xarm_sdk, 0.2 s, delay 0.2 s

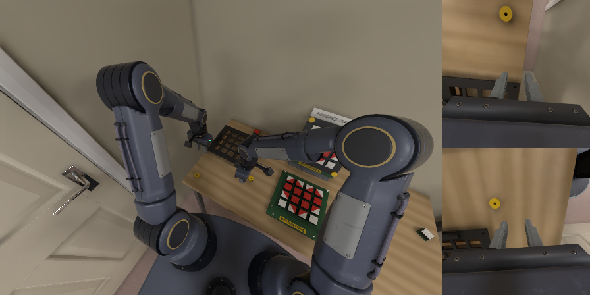R 369 50 908, 1 0 -100, -99 14 -1, 31. L 440 291 907, 0 0 -100, 14 99 0, 31. Base. Camera 42 29 1546, 56 22 -80, 37 -93 0
right.set_servo_cartesian([369.2, 50.1, 907.5, -179.6, -0.2, -98.1])
right.set_gripper_position(241)
left.set_servo_cartesian([439.7, 290.6, 907.1, -179.8, 0.1, 172.1])
left.set_gripper_position(241)
base.move(0.0, 0.0, 0.0)

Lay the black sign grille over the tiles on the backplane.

right.set_servo_cartesian([397.8, 53.4, 909.2, -179.7, -0.2, -111.2])
left.set_servo_cartesian([462.7, 287.9, 908.5, -179.9, 0.2, 172.1])
base.move(0.0, 0.2, 0.0)
